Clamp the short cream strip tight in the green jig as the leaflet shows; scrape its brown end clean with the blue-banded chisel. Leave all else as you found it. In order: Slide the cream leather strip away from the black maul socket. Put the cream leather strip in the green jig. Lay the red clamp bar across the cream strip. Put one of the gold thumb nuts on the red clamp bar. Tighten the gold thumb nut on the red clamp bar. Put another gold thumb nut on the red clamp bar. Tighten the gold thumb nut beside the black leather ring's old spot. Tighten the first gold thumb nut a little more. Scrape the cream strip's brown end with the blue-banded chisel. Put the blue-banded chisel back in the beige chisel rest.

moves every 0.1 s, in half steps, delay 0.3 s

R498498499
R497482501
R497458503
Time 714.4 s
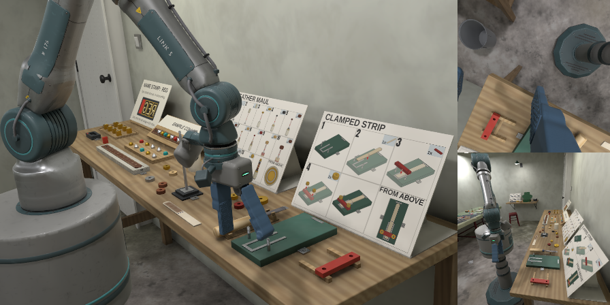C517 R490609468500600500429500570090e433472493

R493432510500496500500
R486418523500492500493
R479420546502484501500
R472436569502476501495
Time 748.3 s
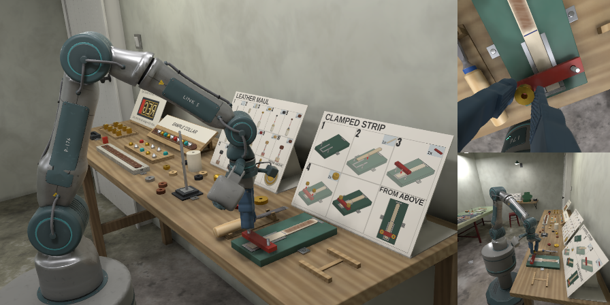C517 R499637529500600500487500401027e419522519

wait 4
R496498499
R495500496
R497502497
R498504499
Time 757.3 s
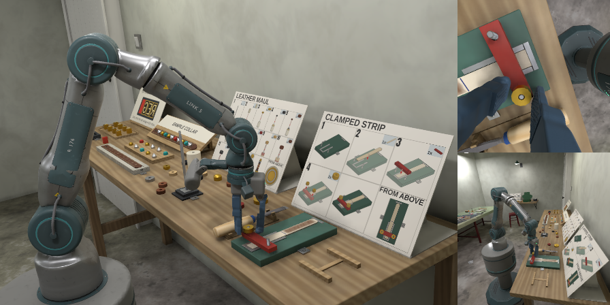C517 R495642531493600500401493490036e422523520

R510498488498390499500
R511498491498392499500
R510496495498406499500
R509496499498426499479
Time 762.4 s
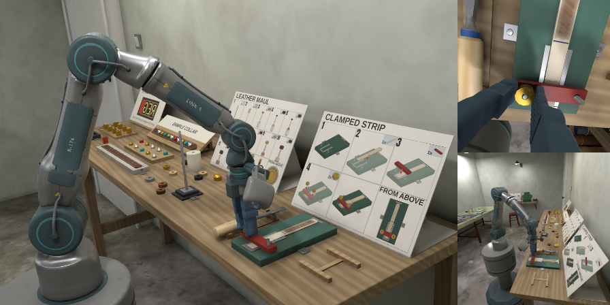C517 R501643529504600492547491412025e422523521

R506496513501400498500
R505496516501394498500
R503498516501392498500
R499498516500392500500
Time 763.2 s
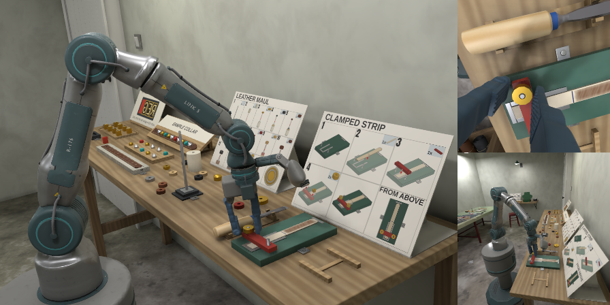C517 R504642533509600503594491533036e421522520

R484496510500392500500
R483496507500392500500
R482498503500392500500
R481498500502392501500
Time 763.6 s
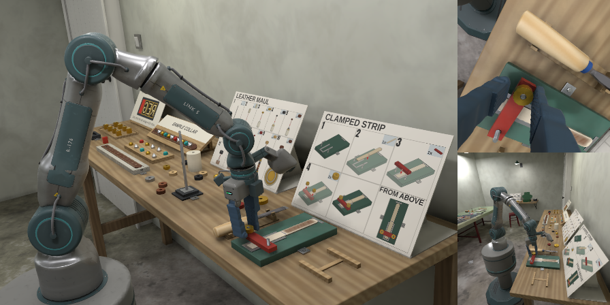C517 R501642536504600509541491591036e421523520

R480498498502392501500
R482498492500392500500
R484498491500392500500
R487496488500392500500
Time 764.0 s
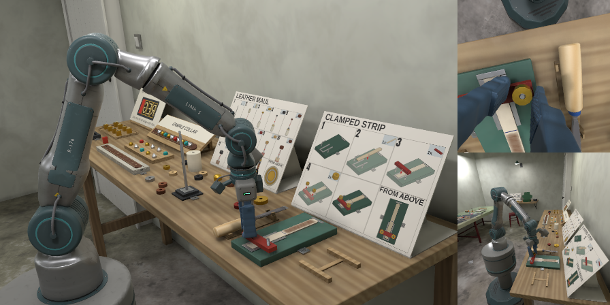C517 R498642536497600510472490595036e422523520

R488496486497392501500
R492496485498392499500
R495498484500392500500
R499498483500392500500
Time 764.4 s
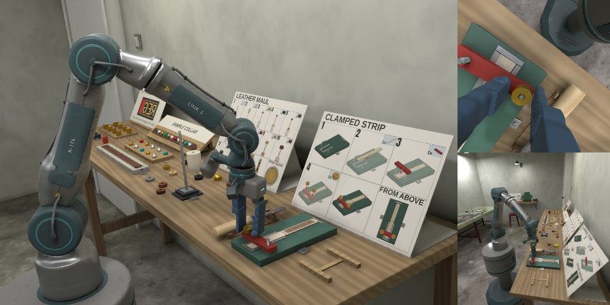C517 R495642533491600504407490536036e423523520

R501498484498394499500
R505498485498394499500
R509496486498392499500
R512496489498392499500
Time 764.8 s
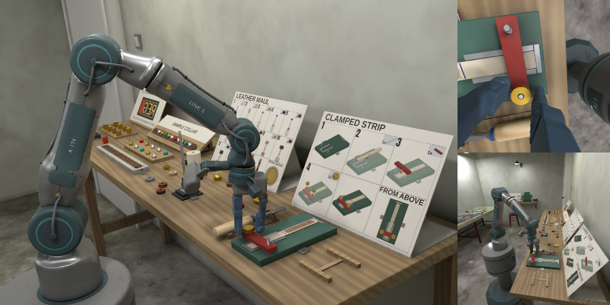C517 R495642530491600496410491457036e423523521

R511496493500396500500
R510498495500408500500
R509498497499428497479
R505496504499458497500
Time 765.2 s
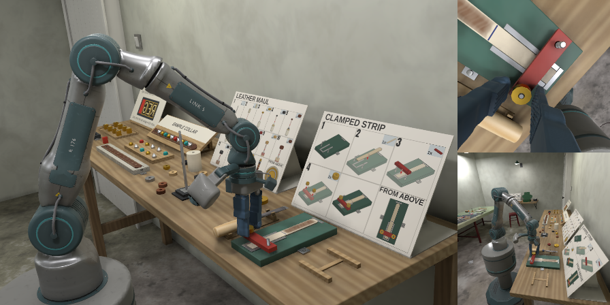C517 R498642527496600491468490406036e423523521

R499496508
hold
hold
hold
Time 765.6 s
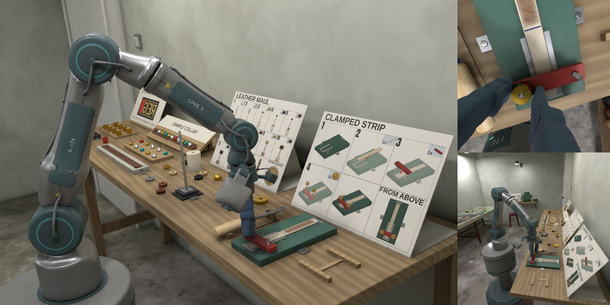C517 R499642528500599490503490401027e422523521

hold
R496496501500524500500
R491496501500550500500
R489498503502578501500
R486498504502600501500
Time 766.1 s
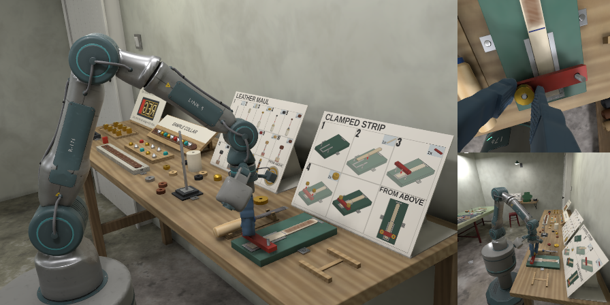C517 R499642528500599490496490401027e422523522

R487498506500610500500
R489498509500612500500
R491496510500610500500
R493496510502610501500
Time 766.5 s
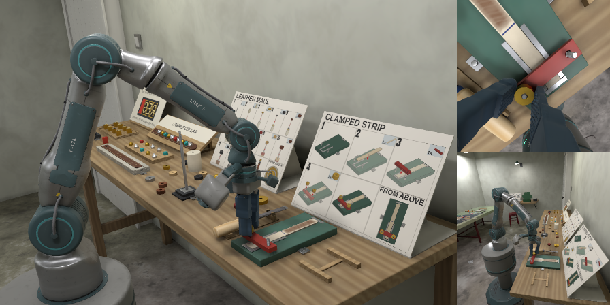C517 R497642529494600492441490420027e424523521

R496496511502612501500
R498496512500612500500
R501496511500612500500
R503496509502612501500
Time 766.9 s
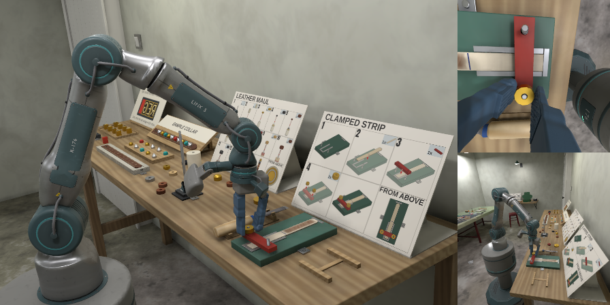C517 R496642532490600500400490500027e424524521

R506496508502612501500
R506496506500612500500
R508496502500612500500
R508496501500612500500
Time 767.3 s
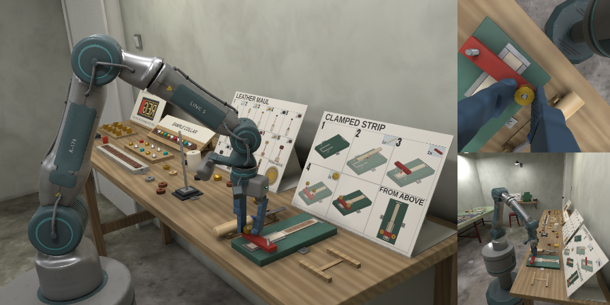C517 R497642534493600506426490566027e424523520

R509498499500612500500
R508498496501612498500
R507496492501612498500
R505496491500610500500
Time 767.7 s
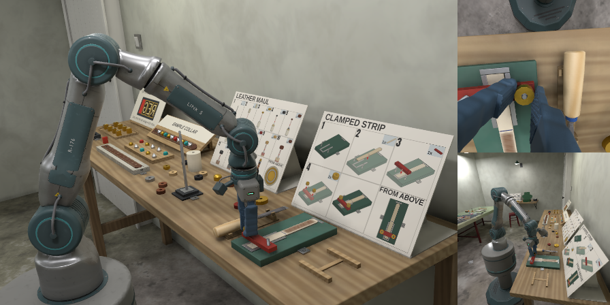C517 R499642535499600509500491600027e422523520

R504496489500610500500
R502496488500612500500
R498498487500612500500
R496498486500612500500
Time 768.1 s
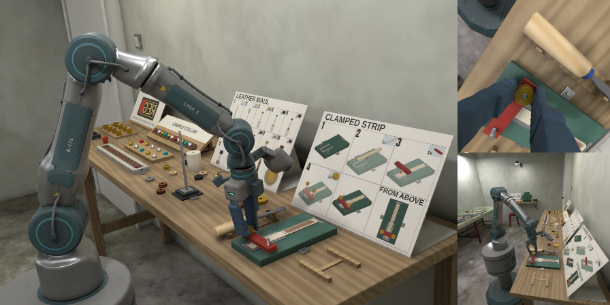C517 R502642534507600507573490567027e421522520

R494498487500612500500
R492498487498612499500
R489498488497610501500
R487498489499606502500
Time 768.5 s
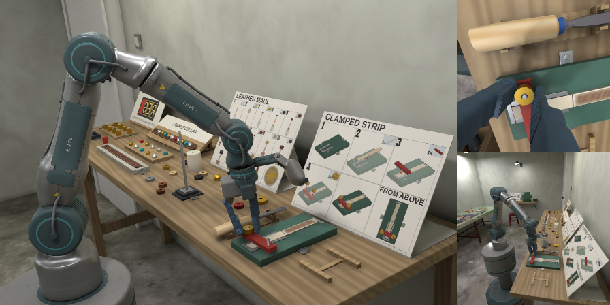C517 R503642531510600499597490480027e420522520

R487498494500588500500
R489498496500564500500
R492496498499534502500
hold
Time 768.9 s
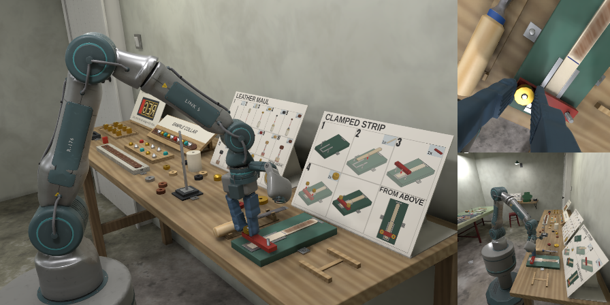C517 R502642529506600493562490422027e421522521

hold
R499496497500500500510
R500492494500500500509
R501472492
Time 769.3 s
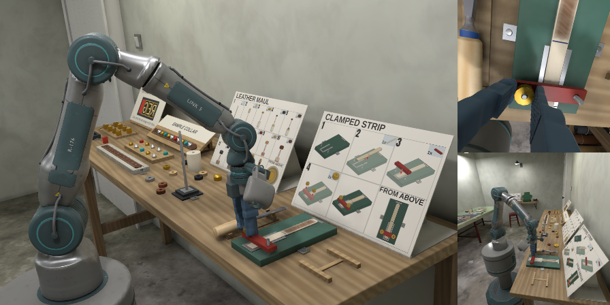C517 R501642528504600491543490410027e422523521

R496452499501496498500
R476442522500482500500
R456444547500468500500
R441456567500456500500
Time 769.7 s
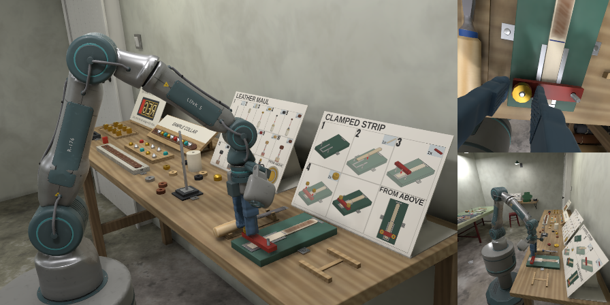C517 R501639527504600491543490410036e419522521

R432466575502450501500
R429472578502448501500
R428474580501448503500
R428474580501448503500
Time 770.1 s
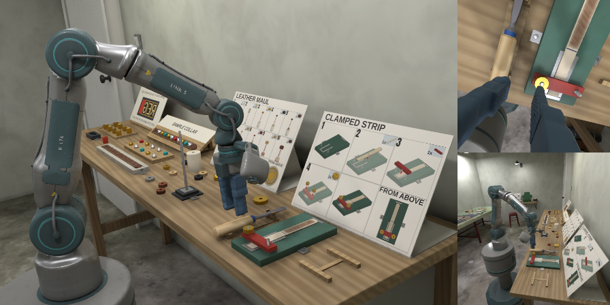C517 R490628540507600493569490428036e405518521

R428474580501448503500
R428474580503448503500
R428474580503448503500
R428474580503448503500
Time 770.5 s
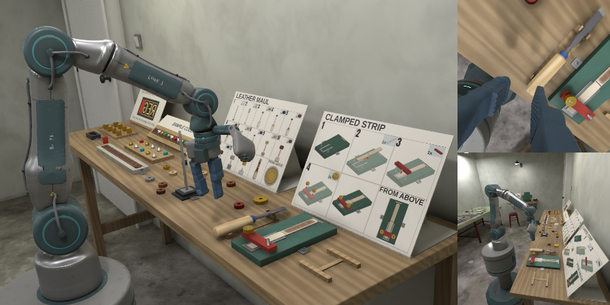C517 R477623555508600495589491455036e394516520

R428474580501448503500
R429474578501448503500
R428474580503448503500
R428474580503448503500
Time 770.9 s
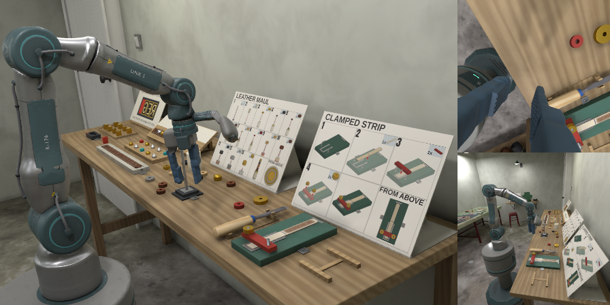C517 R461618572508600499599492492036e388516518

R428474580501448503503
R430476581501446504500
R431478583501444504500
R437482587501440503500
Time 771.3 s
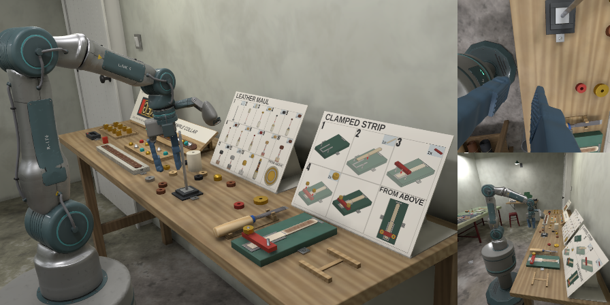C517 R446612589507600502595493531036e387516517

R444488591501434503500
R453496596501428504500
R460506600501424504500
R467514603501420503500
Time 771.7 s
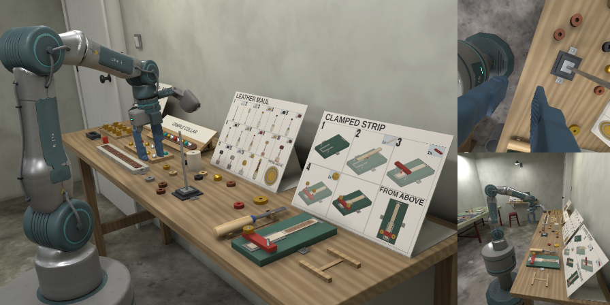C517 R430608610505600503568494573039e390516525

R475520603499416502500
R486526605499414502500
R492532603501414503500
R495532601502414501500
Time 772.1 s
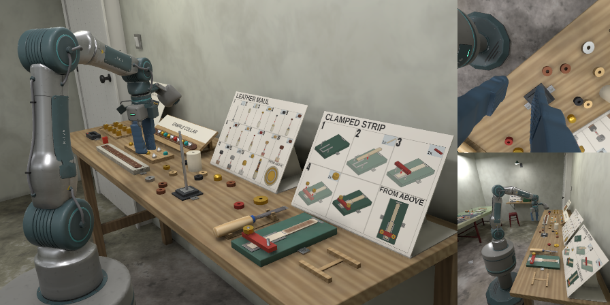C517 R423610629501600503524496597039e394520542

R495532601500414500500
R495534601500414500500
R497534602502414501500
R497532600503414499500
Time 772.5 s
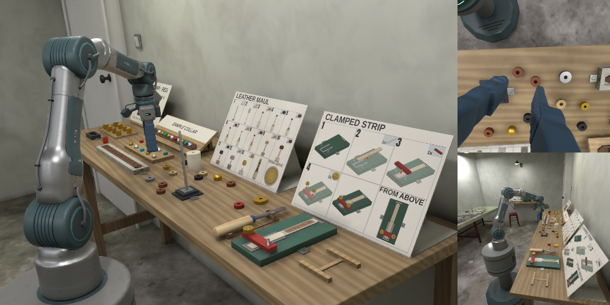C517 R421617651499600502460498592039e398529564

R497532600501414498500
R497534600501414498500
R496536597503416499500
R496544585503426499500
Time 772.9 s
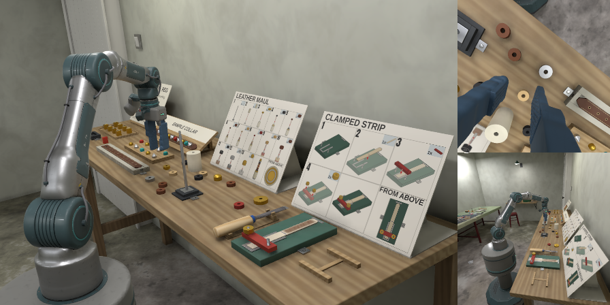C517 R420625676499600500409500541039e401544584

R496554566502442501500
R498554539502464501500
R500544515503486499500
R500522500
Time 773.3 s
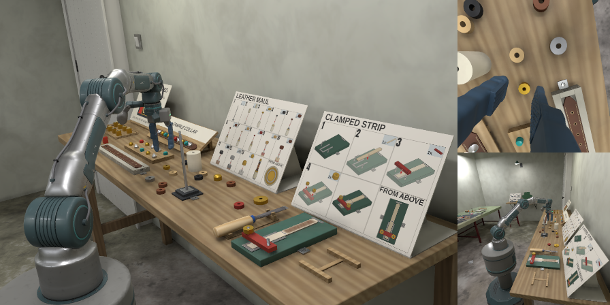C517 R419635695500600499401500488039e402565601

R499506496500500500500
hold
hold
hold
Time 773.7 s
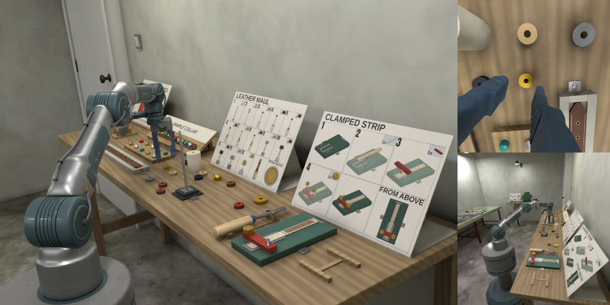C517 R419642697500600500402500481039e402569603

hold
R501496496
R502494494
hold
R499496496
hold
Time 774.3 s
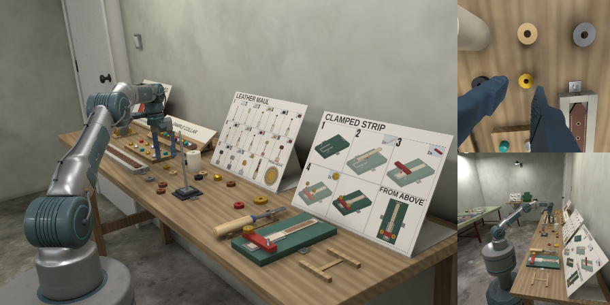C517 R419642697500600499402500481039e402569603

hold
R500514494
R501530490
R501536490
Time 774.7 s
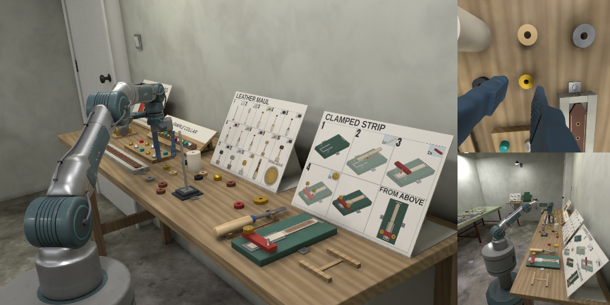C517 R419642696500600500402500481039e402568603

R501532492
R501524492
R501516492
R499506496
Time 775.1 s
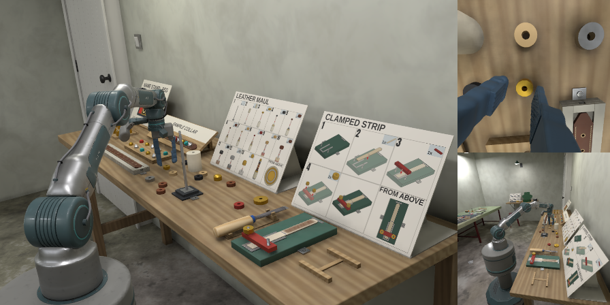C517 R419650695500600499402500481039e402568603

hold
hold
R499496496502500501476
hold
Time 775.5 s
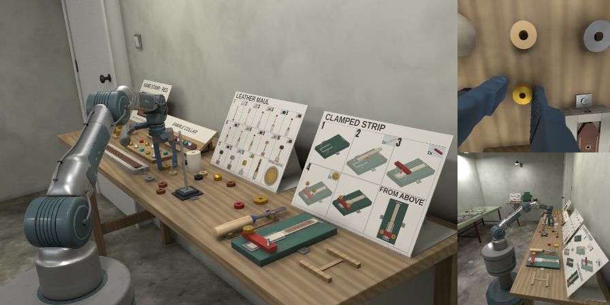C517 R419652695500600500402500481039e402568603

hold
hold
hold
hold
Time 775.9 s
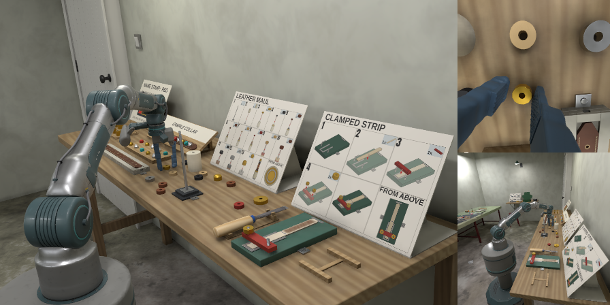C517 R419651695500600500402500481027e402567602

R501494498
R501478498
R499456496
R500430487
R500414475500498500500
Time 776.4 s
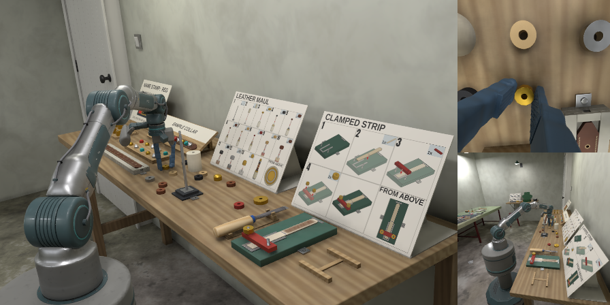C517 R419649695500600500402500481027e402567602

R499420445498494499500
R498440415498490499500
R497462396500490500500
R498478388500490500500
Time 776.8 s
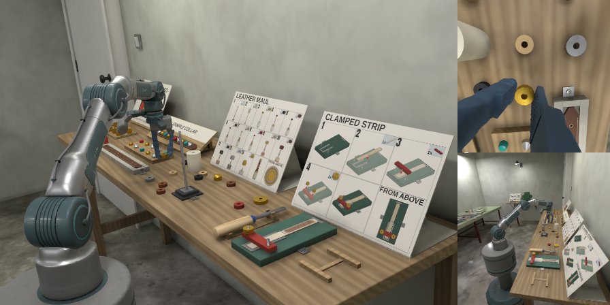C517 R419635689500600500402500479027e401557596

R497488386498488499500
R497488386498488499500
R497488386497488501500
R499486386497488501500
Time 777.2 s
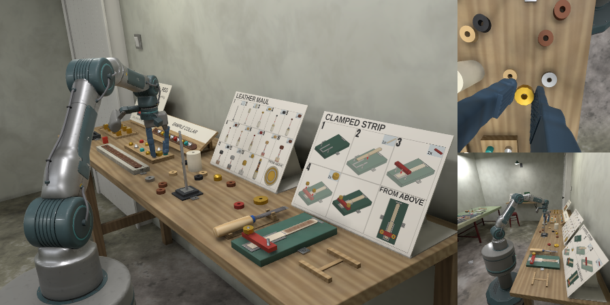C517 R419630666500600501404501471027e399537576

R499488386498488499500
R499488386498488499500
R499488386498488499500
R504488388497488501500
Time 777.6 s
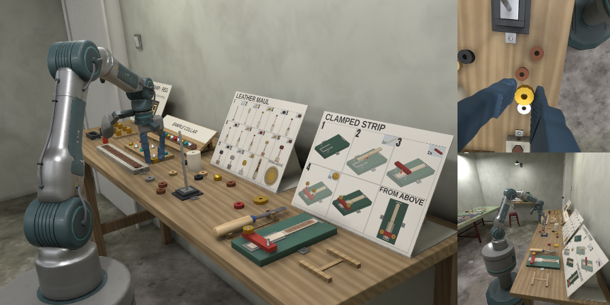C517 R418627639500600501408501461027e396525557

R513490389497488501500
R520492397498488499500
R514494435498492499500
R505496477
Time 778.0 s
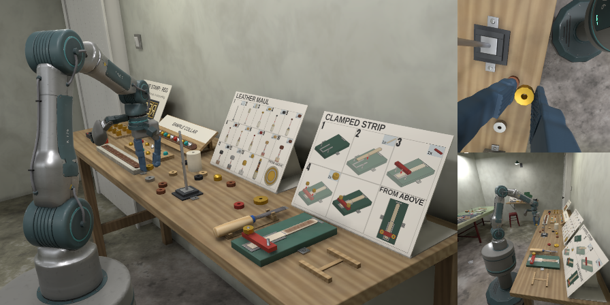C517 R420626618500600501412500453027e393518537

hold
hold
hold
hold
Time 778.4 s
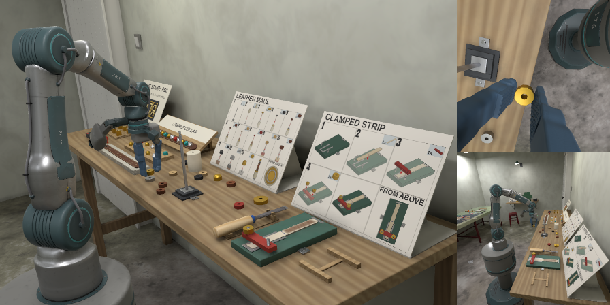C517 R422626610500600500413500450027e392517531

R520498456502492501500
R542498415502484501500
R556496398503482499500
R563500407499484497500
R570504413496482499500
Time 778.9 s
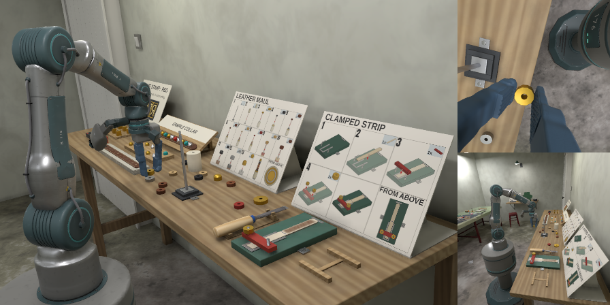C517 R424626604499600500415500447027e390516525

R575504415496482499500
R577504416499482497500
R577504416499482497500
R577504417497482497500
